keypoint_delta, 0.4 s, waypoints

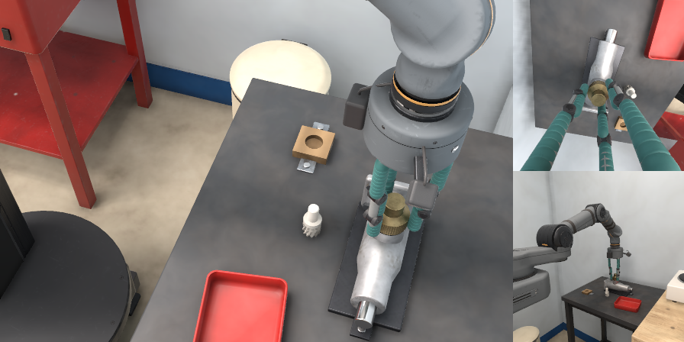R 157 696 468, 0 100 0, -78 0 -63, 41. Camera 792, 0 80 61, 100 0 0

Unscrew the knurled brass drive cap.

R500500500512500510488500490
